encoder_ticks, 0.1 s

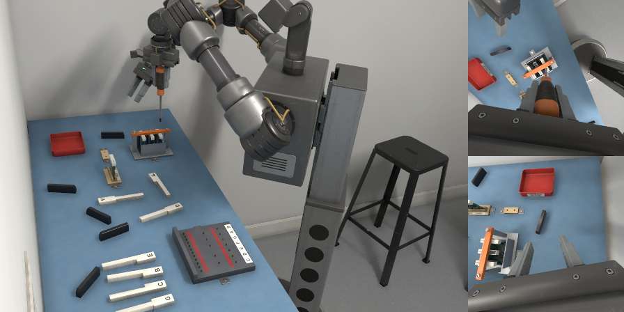R joints 116 38 -126 98 -32 11 -76, 639 -199 144, 36 46 -81, 78 -62 0, 48. L joints 131 -18 -113 68 -71 49 -99, 492 -95 261, 0 0 -100, -99 10 0, 29. Torso joints 690. Base. Camera -78 1337 892, 17 -85 -50, -96 -25 9
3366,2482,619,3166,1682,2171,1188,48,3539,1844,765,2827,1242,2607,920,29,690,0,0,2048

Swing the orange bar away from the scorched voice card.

3367,2482,619,3166,1681,2172,1189,48,3533,1840,803,2824,1204,2588,615,0,689,0,0,2048
